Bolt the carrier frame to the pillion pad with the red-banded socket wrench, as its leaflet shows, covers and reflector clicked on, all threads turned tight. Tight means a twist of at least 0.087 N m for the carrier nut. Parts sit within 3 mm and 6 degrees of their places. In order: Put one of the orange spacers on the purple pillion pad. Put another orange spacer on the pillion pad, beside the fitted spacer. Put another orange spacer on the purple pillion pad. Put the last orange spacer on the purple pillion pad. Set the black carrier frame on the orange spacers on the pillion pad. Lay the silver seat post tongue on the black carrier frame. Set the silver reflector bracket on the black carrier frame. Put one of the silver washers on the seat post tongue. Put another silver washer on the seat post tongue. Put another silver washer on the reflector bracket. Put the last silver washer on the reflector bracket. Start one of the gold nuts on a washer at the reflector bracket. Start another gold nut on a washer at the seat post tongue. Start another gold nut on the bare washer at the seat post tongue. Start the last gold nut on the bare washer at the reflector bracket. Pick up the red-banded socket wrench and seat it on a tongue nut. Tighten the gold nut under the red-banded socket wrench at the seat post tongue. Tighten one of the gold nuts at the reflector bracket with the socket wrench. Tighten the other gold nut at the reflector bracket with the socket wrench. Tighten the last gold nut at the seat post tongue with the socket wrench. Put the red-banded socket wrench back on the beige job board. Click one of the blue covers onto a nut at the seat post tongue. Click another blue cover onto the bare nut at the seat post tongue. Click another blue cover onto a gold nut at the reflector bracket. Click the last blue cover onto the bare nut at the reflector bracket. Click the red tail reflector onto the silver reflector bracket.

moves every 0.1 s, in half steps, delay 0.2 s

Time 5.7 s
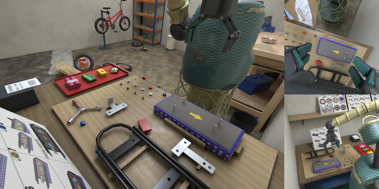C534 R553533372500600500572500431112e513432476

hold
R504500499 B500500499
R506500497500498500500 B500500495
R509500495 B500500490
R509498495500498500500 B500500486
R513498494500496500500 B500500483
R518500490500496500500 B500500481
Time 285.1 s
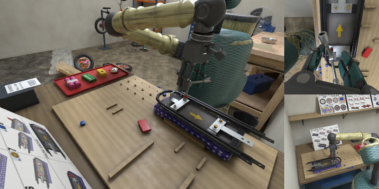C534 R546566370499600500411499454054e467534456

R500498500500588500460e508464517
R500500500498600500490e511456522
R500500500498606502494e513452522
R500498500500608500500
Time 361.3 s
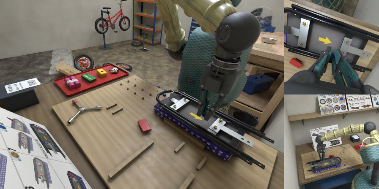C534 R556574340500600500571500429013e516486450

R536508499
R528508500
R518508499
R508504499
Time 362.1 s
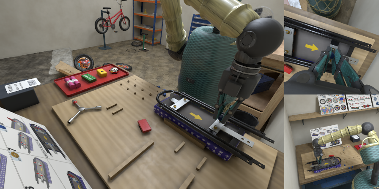C534 R568577340500600500570500429013e524485446

R511506510
R513510510
R511512508
R505512505
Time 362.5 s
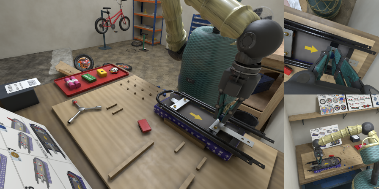C534 R569577341500600500570500429013e524485446

R502512502
R500508500
Re492506497
hold
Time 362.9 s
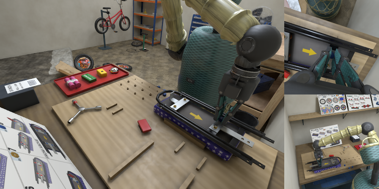C534 R570580342500600500570500429013e524484446

hold
R500506500
R500512500
R500518500
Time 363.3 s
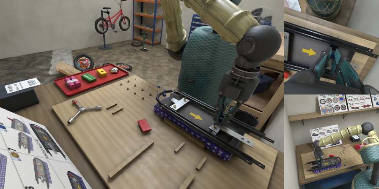C534 R570581342500600500570500429013e523485445

R500524500
R500526500
hold
R500514500
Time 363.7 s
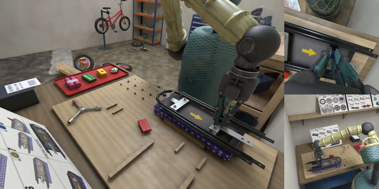C534 R570581342500600499570499429013e524485445

R500504500
R500498500
R500494500
hold
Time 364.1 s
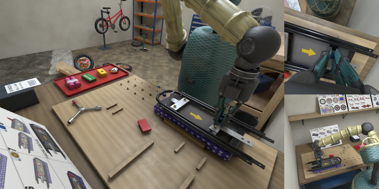C534 R570581342500600500570500429013e524485445

hold
R500498500
R500500500500500500510
hold
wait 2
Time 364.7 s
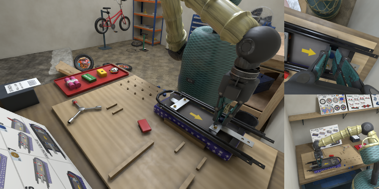C534 R570581342500600500570500429023e524485445

R500498502500500500506
R495484507
R490470515500498500500e485492520
R477468533500492500500
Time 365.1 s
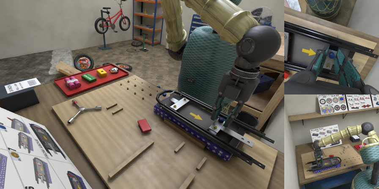C534 R570580342500600500570500429029e524485446

R462478553500486500500
R450486570500482500500e444486565
R444490581502482500500e433492573
R440492584502480498500e432494579
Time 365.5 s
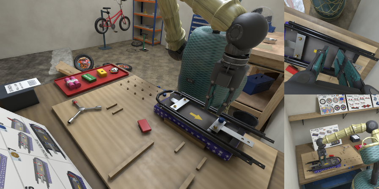C534 R564575351500600500576500434029e518482454

R439492586502478500500e436496584
R439492588502480500500e435500586
R437492586502480500500e437506588
R438496584502480500500e441510589
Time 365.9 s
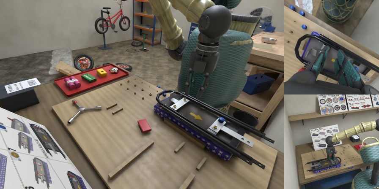C534 R552573367500600500584500445029e504480472

R442502583502480500500e444514585
R449514576502480500500e449518574
R455530564502482500500e455522558
R467542546502486500500e465524535
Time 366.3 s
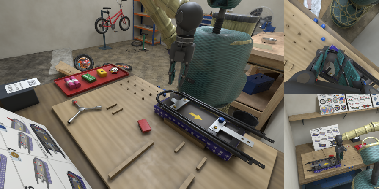C534 R537573389500600499592499461029e490482491

R478548529502488500500e472522514
R490548513502490500500e482518498
R497542504500492500500e489514488
R500530500e493510489
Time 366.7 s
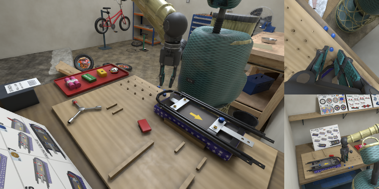C534 R531581397500600500595500470029e482487501

R500520500e495506491
R500512500
hold
hold
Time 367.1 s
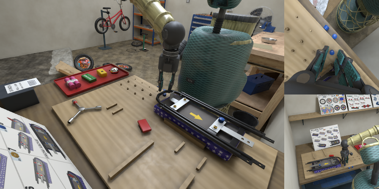C534 R531588398501600500596499474029e480490499

hold
R502510498
R502522498
R502524498
R502520498
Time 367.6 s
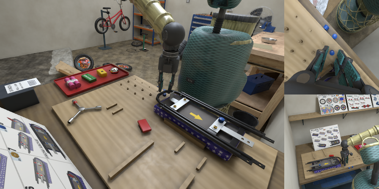C534 R531589398501600500596499474029e480490498

R502516498
R500512498
R500506500
hold
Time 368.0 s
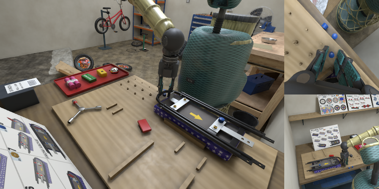C534 R531594398501600500596500474029e480490496

hold
R500500500500500502481
hold
hold
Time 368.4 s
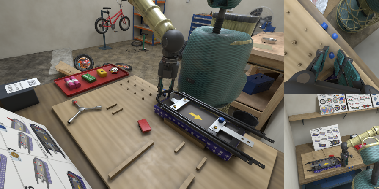C534 R531595398501600500596499474029e480491495

hold
hold
R500500500500500500496
hold
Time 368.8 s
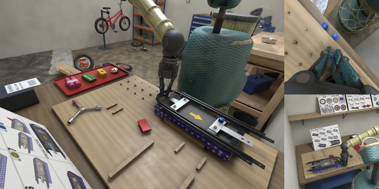C534 R531595398500600500596500474013e480490495

hold
R502482500e497502506
R502460500e500498514
R500442500e505490521
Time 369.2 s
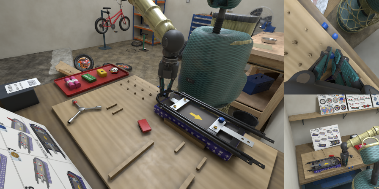C534 R531595398500600500596500474013e480490495

R503430496
R508422483502508498500
R517420466502516498500e534472489
R529438439500520500500e543474455
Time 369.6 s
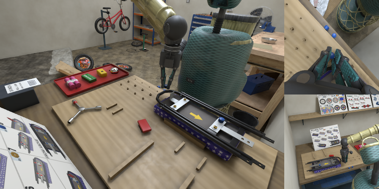C534 R531581397500600500596500473013e481488500

R538464416500520502500e548480428
R544486405500520500500e553486412
R544496403500520500500e553492408
R544502405498522500500e553496410
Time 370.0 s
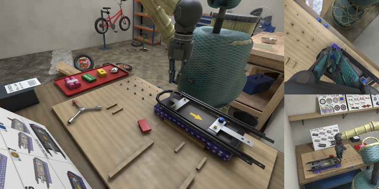C534 R537569385500600501592500460013e490482491

R544508405498522500500e553502412
R544510405498520500500e552508414
R541514409498518502500e552512418
R538516418498518502500e549514426
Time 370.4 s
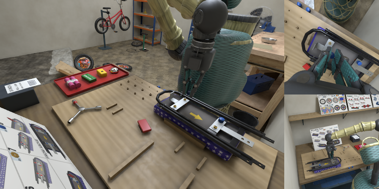C534 R547570361501600501583500444013e502482470

R533516426498518500500e543514435
R527516435498514500500e538516443
R524516445498512500500e533516452
R520516456498510500500e526516461
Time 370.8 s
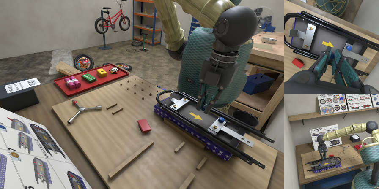C534 R554572345500600501576501435013e513485453

R515514466498508500500e521514469
R512512475e513512478
R508510483
hold
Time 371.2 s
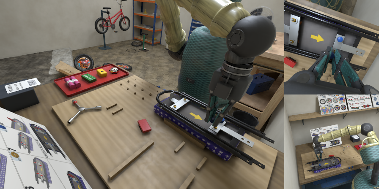C534 R559576334501600501570500429013e520488444

R500500498
hold
hold
R508504503
R511508508
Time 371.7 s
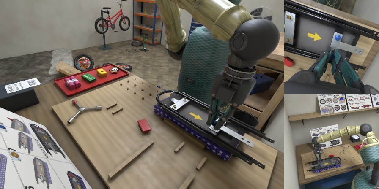C534 R560577333501600500570500429013e521490442

R511510508
R509512505
R506514503
R502512502
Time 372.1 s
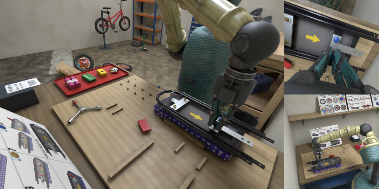C534 R562578334500600500570500429013e521489442

hold
R500502500
hold
hold
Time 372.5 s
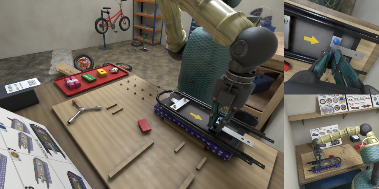C534 R562580334500600500570500429013e521489442

R500506500
R500512500
R500518500
R500524500
R500524500
hold
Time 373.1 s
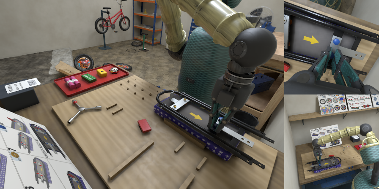C534 R562581334501600500570499429013e521489442

R500514500e495508493
R500504500e497506495
R500498500502500500500e500502498
R500494500
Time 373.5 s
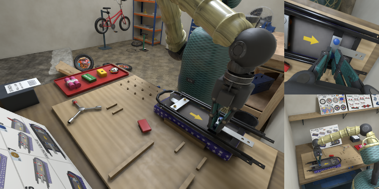C534 R562581334500600500570499429013e521490442

hold
hold
R500496500
R500498500500500500510
R500500500
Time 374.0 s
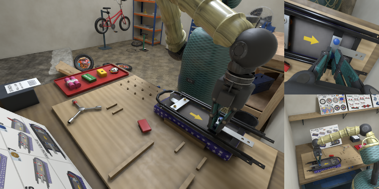C534 R562581334500600500570500429013e521490441

hold
hold
R502498502500500500505
R499484506
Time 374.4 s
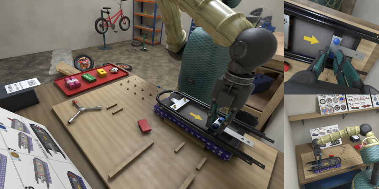C534 R562581334500600500570500429023e521490441

R496468516
R487468537
R478476559e472474555
R471484579500498502500e462470569
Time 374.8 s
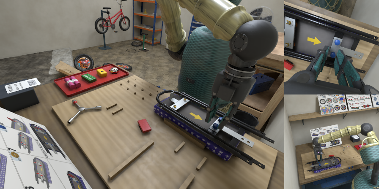C534 R562577336500600500570500429028e521488444

R465490588e459468579
R465490594e460470585
R464492598500500500500e461474589
R464492598e463478592
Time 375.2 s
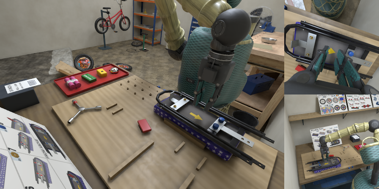C534 R556574352499600499571500430028e514481459

R464492598e465482592
R464494598502498502500e465486592
R464500598e465490592
R464512596e467496590
